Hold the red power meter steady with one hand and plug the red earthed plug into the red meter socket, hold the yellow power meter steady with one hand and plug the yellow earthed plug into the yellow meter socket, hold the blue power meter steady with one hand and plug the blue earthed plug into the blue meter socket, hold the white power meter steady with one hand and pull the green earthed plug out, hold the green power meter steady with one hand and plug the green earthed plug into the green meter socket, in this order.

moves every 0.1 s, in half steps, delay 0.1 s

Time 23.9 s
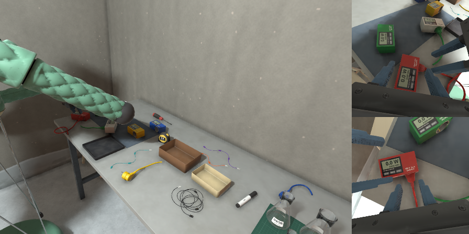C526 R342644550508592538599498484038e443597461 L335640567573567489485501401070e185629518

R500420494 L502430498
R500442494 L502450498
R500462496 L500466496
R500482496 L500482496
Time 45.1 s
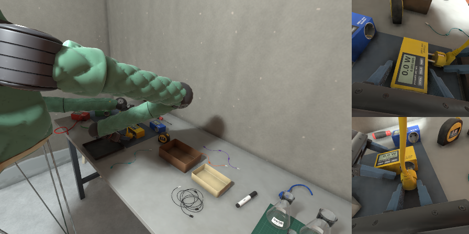C526 R437664505559555559571499430029e509569449 L445665526554565447430500429080e297618510

L498498498502500500460
L498498498502500500460
L500496498500500500460
L500496498500500500460
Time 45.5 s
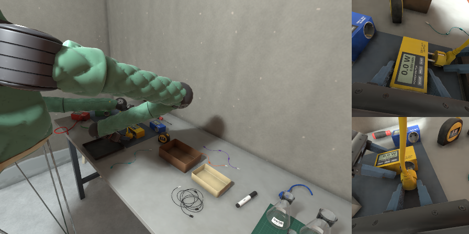C526 R437664505559555559571499430029e509569449 L445665526554565447430500429060e297618510

L500498498500500500490
L500496498500500500490
L500496498500500500490
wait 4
R502498500500500498500
R506500504
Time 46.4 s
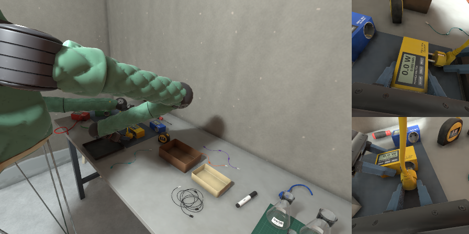C526 R437664505559554559571499430029e509569449 L445665526554565447430500429060e297618511

R511500509
R515498513500500498500
R515498513
R513498509
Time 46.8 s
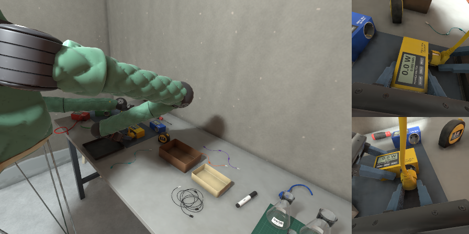C526 R440665508560554559571498430029e510568449 L445665526554565447430500429060e297618511

R512496507
R510496507
R506496506
R504498504
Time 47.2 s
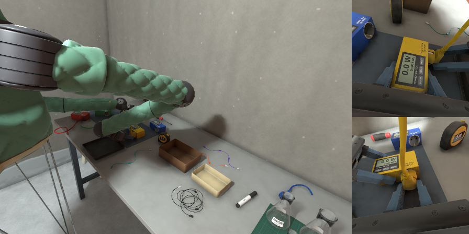C526 R442665510560554559571498430029e511567449 L445665526554565447430500429060e297618511

hold
R502498500
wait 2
R504496500 L498496496500502500500
R506496502 L496496496500504500500
R508498506500500500500 L494498494500506500500
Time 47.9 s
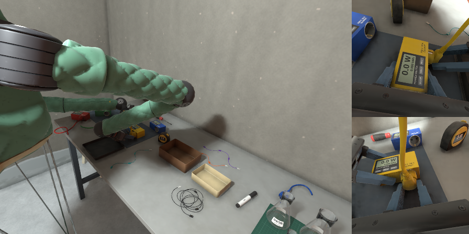C526 R442665510560554559571498430029e511566449 L445665526555565447430501428060e297618511

R509498509 L492498492500508500500
R513498511 L493498490498510500500
R515498513 L493498490498510502500
R515498513e502490504 L491498487500510502500
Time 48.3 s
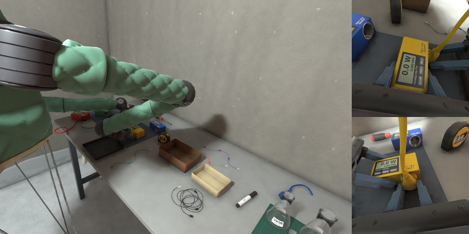C526 R443665511559555559572498430029e511566448 L444665526554565446429501430060e297618511

R517498515 L489498485498512502500
R521498517 L487498483498516502500
R523498519 L485498481498518502500
R525498520
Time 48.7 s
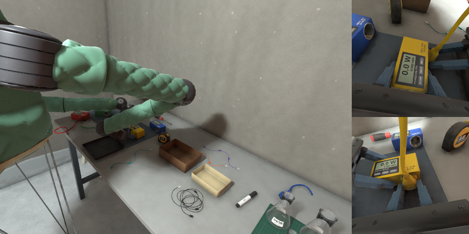C526 R444664512559555559572498430029e512564449 L444664526554565447428502430060e297618511

R523500517 L485500481496518504500
R523500517
hold
hold
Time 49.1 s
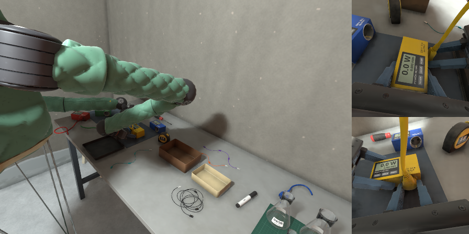C526 R444664512559555559572498430029e512564449 L444664526553565446428502431060e297618511

R519500515 L485500481496514502500
R517500513 L487500481496512502500
R513500509 L491500485496510504500
R510500505 L495500490496506504500
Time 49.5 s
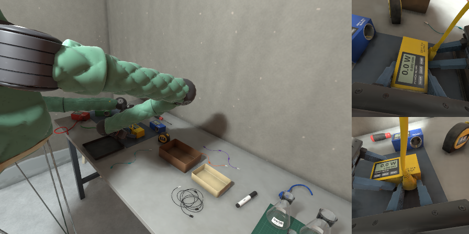C526 R444664512559555559572498430029e512564449 L444664526554565447428502430060e297618511

R506500502 L496500494498502502500
R502500498 L500498496498498502500
R500498496 L502498498498496502500
R496498494 L502498500500496500500
